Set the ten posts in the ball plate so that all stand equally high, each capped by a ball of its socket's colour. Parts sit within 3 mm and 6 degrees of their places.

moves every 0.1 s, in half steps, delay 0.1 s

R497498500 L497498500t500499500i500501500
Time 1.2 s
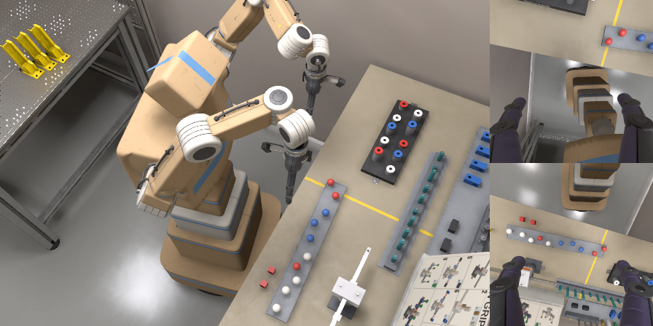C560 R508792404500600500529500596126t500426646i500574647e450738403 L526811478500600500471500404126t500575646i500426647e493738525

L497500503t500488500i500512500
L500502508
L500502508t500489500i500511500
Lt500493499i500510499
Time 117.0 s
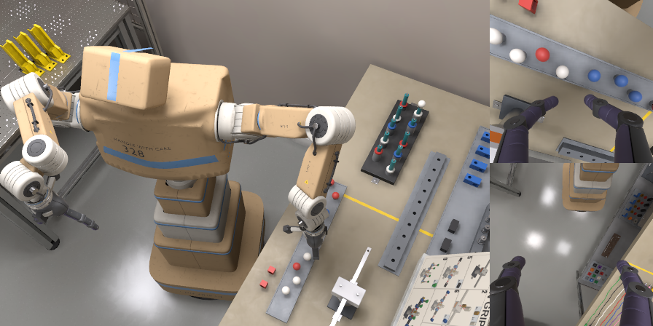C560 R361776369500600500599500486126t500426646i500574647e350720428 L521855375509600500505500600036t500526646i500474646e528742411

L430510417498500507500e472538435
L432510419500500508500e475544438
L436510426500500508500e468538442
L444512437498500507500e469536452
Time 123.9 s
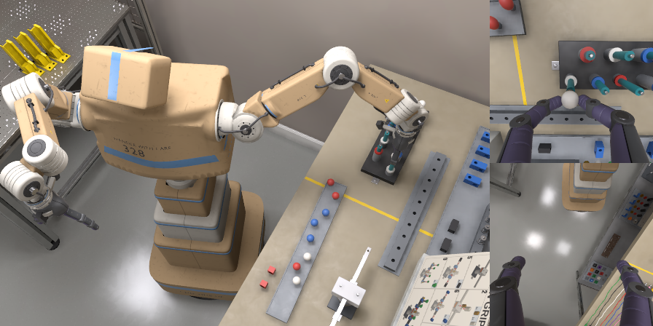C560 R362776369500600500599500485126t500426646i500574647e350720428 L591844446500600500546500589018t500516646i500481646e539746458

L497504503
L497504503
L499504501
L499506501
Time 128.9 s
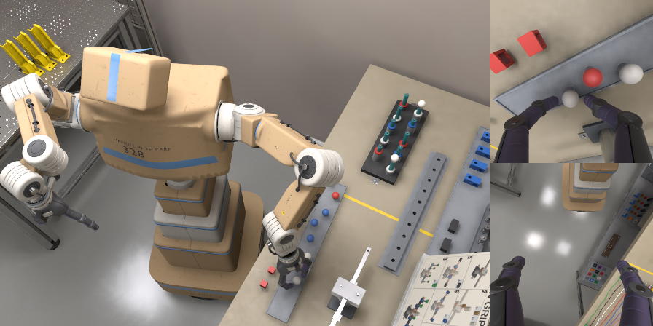C560 R362776369500600500599500485126t500426646i500574647e350720429 L507869355516597480579500561035t500526646i500474646e521757392

L497498503e489496494
L500500503t500495500i500504500e501506499
Lt500495500i500504500e504508499
L499498501t500495500i500504500
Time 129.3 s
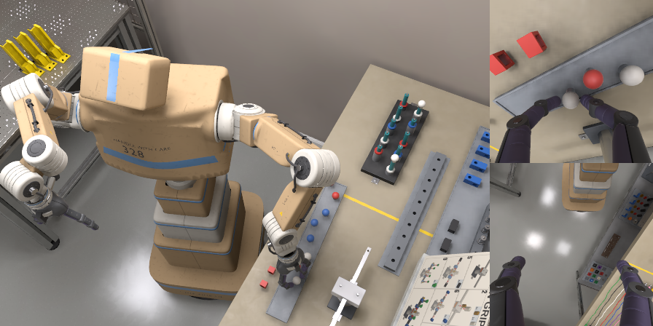C560 R361776369500600500599500486126t500426646i500574647e350720429 L507869355516597480579500561026t500521646i500478646e518755391

Lt500495500i500504500
L497494503t500499500i500501500
L500480506t500492497i500512496
L505464511500498500500t500484493i500524490
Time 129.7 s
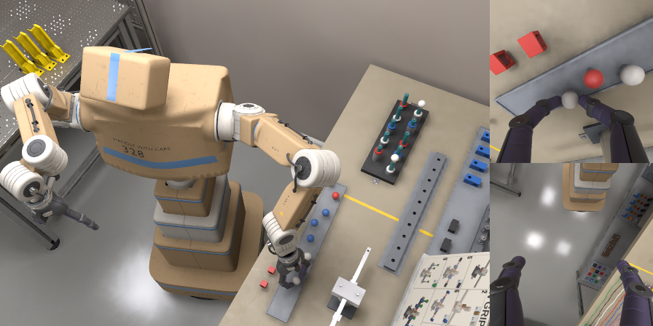C560 R361776369500600500599500485126t500426646i500574647e350720428 L507869355516597479579500561021t500518647i500480647e518755391

L520454533500486503500t500478490i500531485
L539452559501476504500t500479490
L554462581501470504500t500479490i500530485
L561472591503468503500
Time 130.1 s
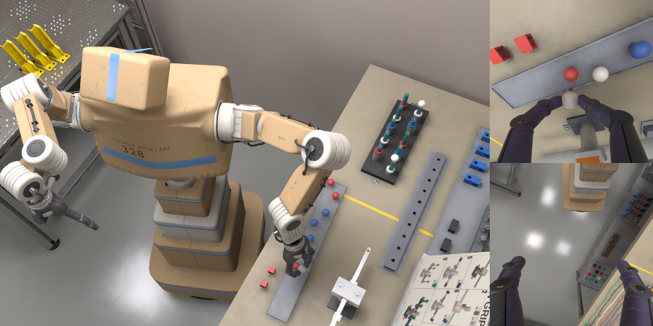C560 R361776369500600500599500486126t500426646i500574647e350720429 L513860364516597481572502569017t500515646i500482646e525750400

L564478594503470503500e555498594
L564480594504470502500e544494596
L562482595504470502500e525484594
L562482598504468502500e510470592
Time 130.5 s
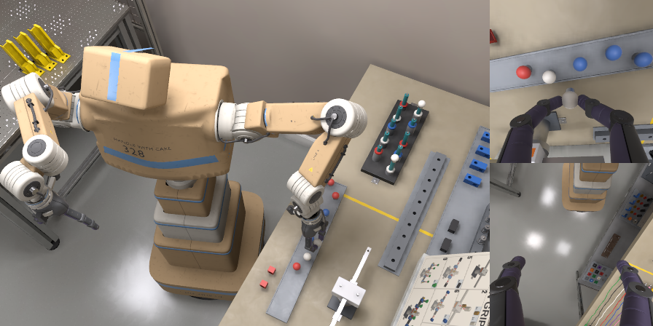C560 R362776369500600500599500485126t500426646i500574647e350720428 L526856383516598486555502584017t500515646i500482646e537749421

L563480597504470502500e493460586
L563480597504470502500e485458583
L562480595503470500500
L562480595503470500500
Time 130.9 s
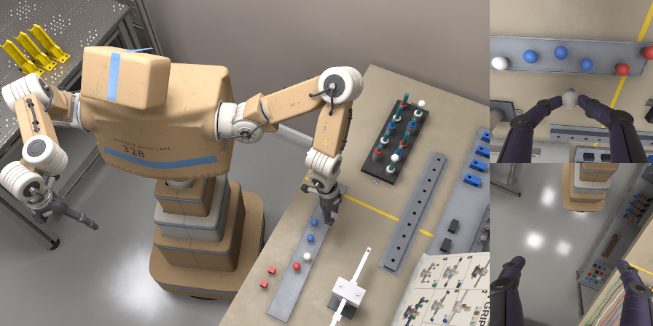C560 R361776369500600500599500485126t500426646i500574647e350720428 L539853403517598492535502594017t500515646i500482646e537742441

L563480597503470500500
L563480597503468500500
L562480595503468500500
L562480593503470500500
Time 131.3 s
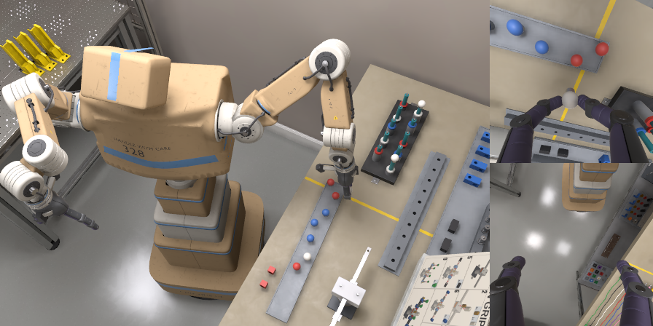C560 R361776369500600500599500485126t500426646i500574647e350720428 L553849424517598497513501599017t500515646i500482646e531736457

L562480593501470499500
L559480592501470499500e482490522
L553484582503474497500e484472471
L546484572503478497500e492470442
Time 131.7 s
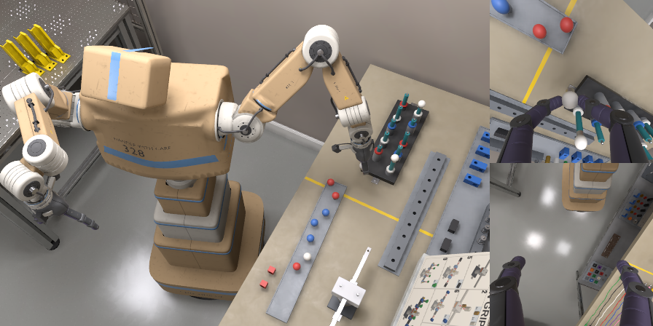C560 R362776369500600500599500485126t500426646i500574647e350720428 L566846443517598502491500600017t500515646i500482646e526734466

L547482574503478497500e498486466
L554480581500474497500e504506504
L559480592500472497500e509518522
L561482594502472496500
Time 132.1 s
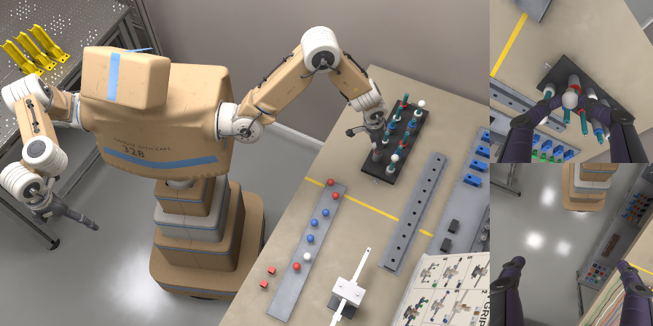C560 R361776369500600500599500485126t500426646i500574647e350720428 L577843459518598506473499596017t500515646i500482646e525731460

L562482595503470494500
L559480592503470494500
L559480592502470496500
L561482594502470496500
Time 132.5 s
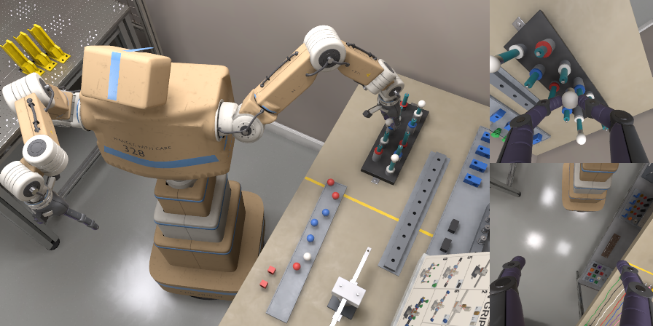C560 R361776369500600500599500485126t500426646i500574647e350720428 L590839479519598511453499588017t500515646i500482646e529736465

L558490588503470494500
L549506575503470492500
L535518555502476493500
L519520532502486496500
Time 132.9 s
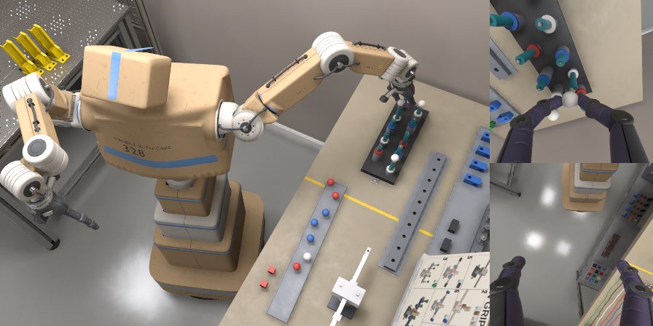C560 R362776369500600500599500485126t500426646i500574647e350721428 L602839496519597516435500576017t500515646i500482646e535746470

L505516511
L500510503
hold
hold
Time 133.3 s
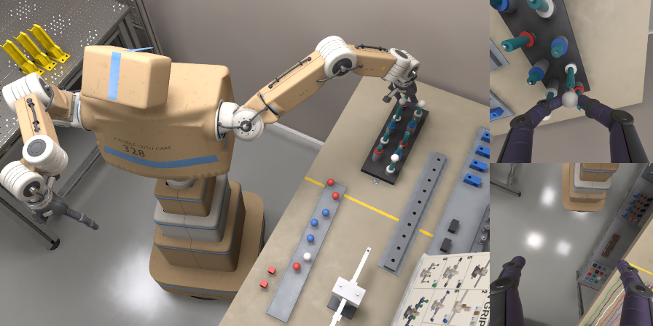C560 R361776369500600500599500485126t500426646i500574647e350720428 L604843499519597517433500574017t500515646i500482646e537752471

L496498501
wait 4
L497498500
hold
hold
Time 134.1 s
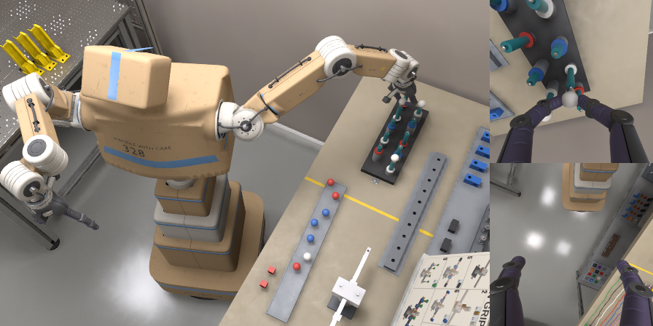C560 R362776369500600500599500485126t500426646i500574647e350720428 L604843499519597517433500574017t500515646i500482646e537752471

hold
L496498501
L496502501
L497504503
L499504501
L499504501
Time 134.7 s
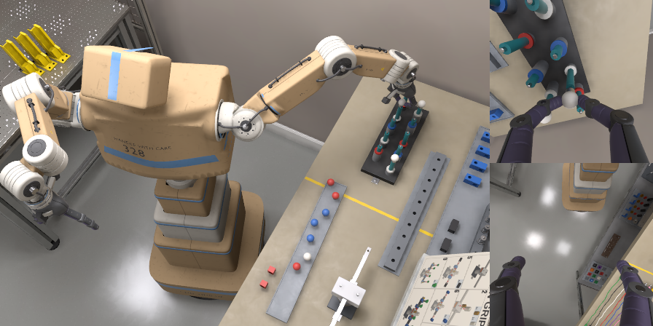C560 R361776369500600500599500485126t500426646i500574647e350720428 L603844499519597517433500574017t500515646i500482646e537752471

L497506503
L497506503
L497504503
L499502501
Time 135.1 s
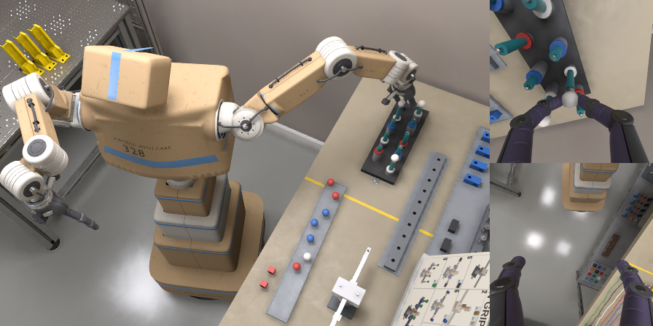C560 R362776369500600500599500485126t500426646i500574647e350720428 L604846499519597517433500574017t500515646i500482646e537753471

hold
hold
hold
L496498501t500487495i500519492
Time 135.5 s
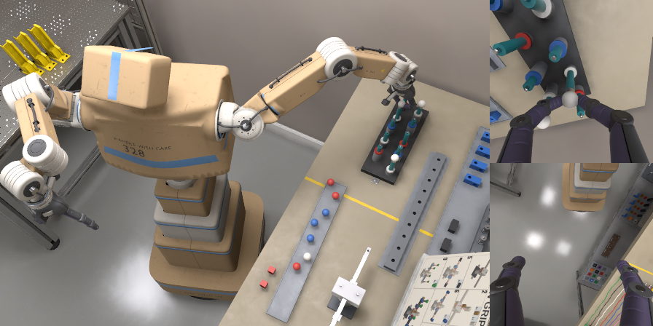C560 R361776369500600500599500485126t500426646i500574647e350720428 L604846499519597517433500574017t500515646i500482646e538754472

Lt500498499i500504499
Lt500502500i500498500
L499494501t500504500i500497500
L499480501t500509500i500493500
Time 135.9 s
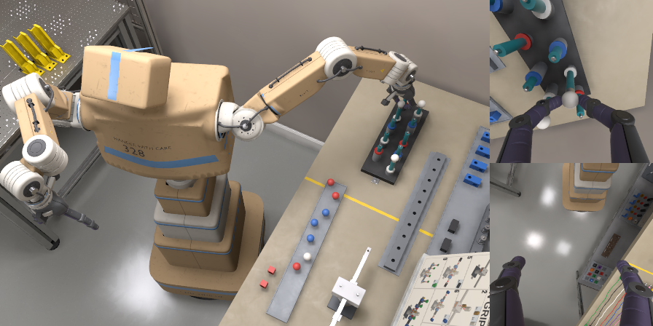C560 R361776369500600500599500485126t500426646i500574647e350720428 L603846499519597517433500574021t500518646i500480646e537753472

L494466497t500509500i500492500
L477466475500506503500t500506500i500496500
L461474449500512506500
L446488428498516507500i500501500
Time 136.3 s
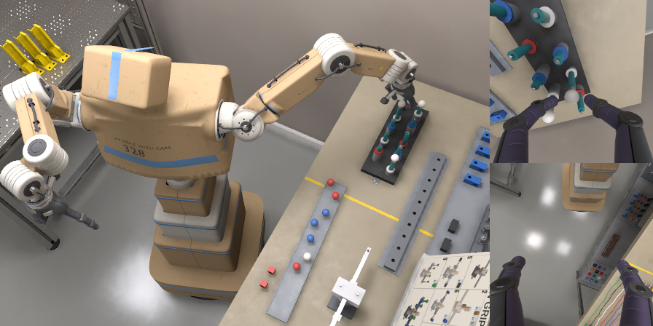C560 R362776369500600500599500485126t500426646i500574647e350720428 L601841495519597517435499576036t500526646i500473646e536749470

L436502414498516507500
L432508410498516507500
L431510409498516507500
L431512409498518507500
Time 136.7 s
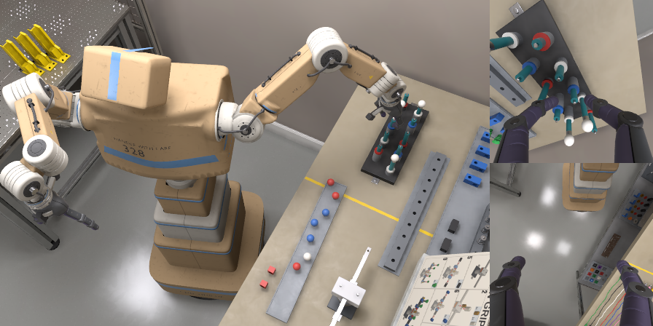C560 R361776369500600500599500485126t500426646i500574647e350720428 L587841476516598515444497583035t500526646i500474646e530738466

L432512410497518508500
L432510410497516508500
L431510409498516507500
L429512407498516507500e500488462
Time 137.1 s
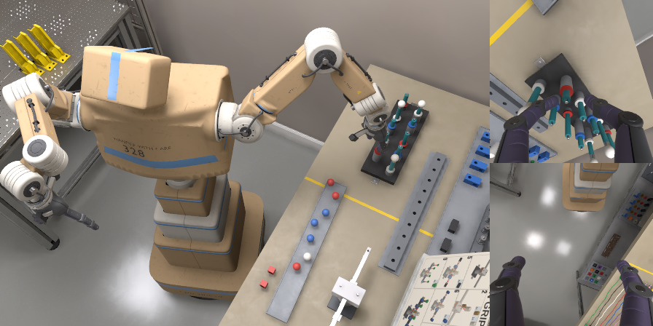C560 R361776369500600500599500485126t500426646i500574647e350720428 L573844457513598512455495589035t500526646i500474646e527733461

L431512409496516507500e503492462
L431510409496516507500
L432510410497518506500
L429512410498518507500
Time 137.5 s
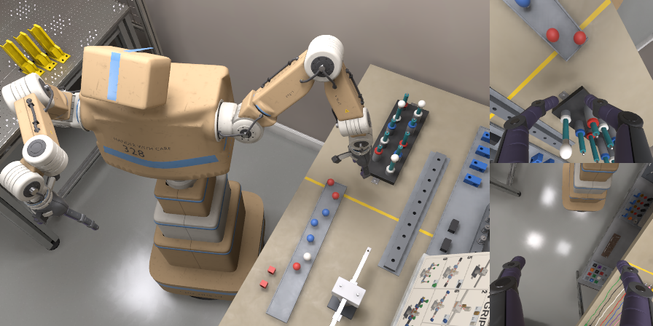C560 R361776369500600500599500485126t500426646i500574647e350720428 L559847436511599510467494594035t500526646i500474646e527731453

L431510411497516508500
L432510410497516506500
L431510409497516506500
L432510410497516506500
